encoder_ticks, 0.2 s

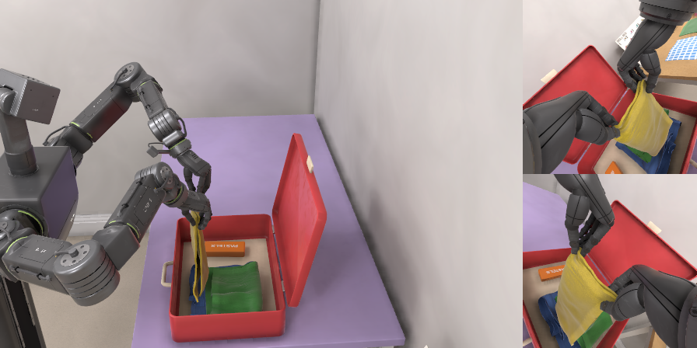R joints 110 43 -91 120 81 -66 59, 471 -50 297, -2 12 -99, 90 42 3, 2, tips 13 33 104, 17 49 106, 3 47 105, -11 41 102, -23 43 92. L joints 130 40 -110 119 91 -54 61, 470 48 316, -2 -13 -99, -91 41 -4, 0, tips 13 -32 105, 17 -44 106, 2 -40 106, -10 -39 102, -24 -40 92. Torso joints 653. Base. Camera 585 -1179 1097, 4 86 -51, 100 -4 0
3304,2543,1018,3411,2972,1295,2720,2,13,33,104,17,49,106,3,47,105,-11,41,102,-23,43,92,3531,2509,796,3400,3080,1439,2737,0,13,-32,105,17,-44,106,2,-40,106,-10,-39,102,-24,-40,92,653,0,0,2048

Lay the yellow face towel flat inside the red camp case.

3287,2538,1009,3397,2954,1308,2713,0,15,53,95,17,34,100,4,41,102,-11,41,102,-23,43,92,3516,2504,783,3391,3062,1454,2737,0,15,-57,93,16,-28,99,4,-32,102,-10,-39,102,-24,-40,92,653,0,0,2048
